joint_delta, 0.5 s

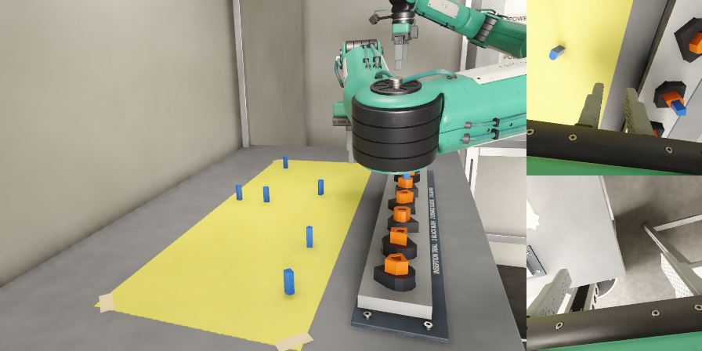R joints 115 65 -88 113 -71 108 -129, 480 -345 266, 0 0 -100, 0 -100 0, 110. L joints 80 43 -74 118 88 -102 -7, 493 163 97, -1 0 -100, -99 -15 1, 26. Torso joints 571. Base. Camera 309 1012 326, 43 -86 -29, -90 -43 -5

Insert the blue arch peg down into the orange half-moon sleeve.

R502500501499503503501500 L494449468340443537185500 T498 B500500500
